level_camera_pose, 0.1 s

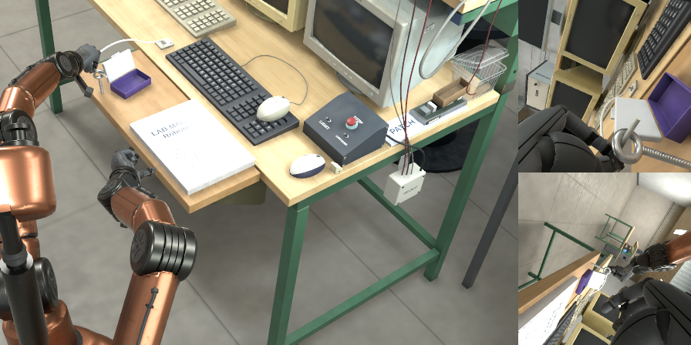R -175 1292 1299, 57 42 71, -77 -5 64, 35, tips 13 6 105, 13 72 105, 5 37 62, -8 34 55. L -343 1322 1677, 0 87 49, -48 43 -77, 0, tips 12 -34 105, 14 -42 105, 5 -38 53, -8 -36 47. Camera 1399, 5 71 70, 100 -8 0
R456823575557542571423495564035t500500500i500500500m500500500r500500500 L414830669500587549452543423000t500500500i500500500m500500500r500500500

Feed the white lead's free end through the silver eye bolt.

Rm499500500r500500499 L414830669499587549453543423000t502484494i503516493r500501501
